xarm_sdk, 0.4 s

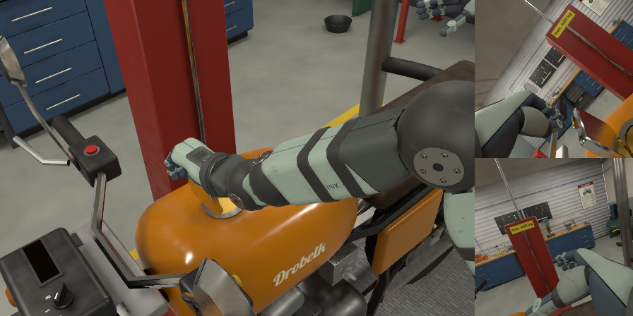R 503 -189 1336, 55 76 -35, 82 -56 6, 81, tips 13 -10 103, 18 89 104, 3 90 105, -11 90 102. L 636 296 1187, 55 2 -84, -84 -2 -55, 0, tips 12 -35 104, 18 -42 106, 3 -41 105, -10 -42 102. Camera 105 602 1719, 60 -47 -64, -66 -75 -6
right.set_servo_cartesian([502.9, -188.9, 1335.8, 170.6, -69.0, 64.3])
right.set_gripper_position(850)
right.move_thumb(12.5, -10.3, 103.3)
right.move_index(17.8, 89.0, 104.3)
right.move_middle(3.3, 89.6, 105.3)
right.move_ring(-10.6, 89.9, 102.2)
left.set_servo_cartesian([636.2, 295.6, 1186.7, -146.7, 0.1, -88.2])
left.set_gripper_position(0)
left.move_thumb(12.2, -34.6, 104.5)
left.move_index(17.9, -42.2, 105.5)
left.move_middle(3.5, -41.1, 105.2)
left.move_ring(-10.3, -42.2, 102.2)

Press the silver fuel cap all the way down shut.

right.set_servo_cartesian([502.4, -188.6, 1336.0, 170.4, -69.0, 64.5])
left.set_servo_cartesian([636.7, 304.8, 1148.0, -146.6, 0.2, -88.3])
left.move_thumb(13.1, -39.0, 103.0)
left.move_index(17.1, -38.8, 104.2)
left.move_middle(3.6, -41.3, 104.5)
left.move_ring(-10.3, -42.9, 102.3)
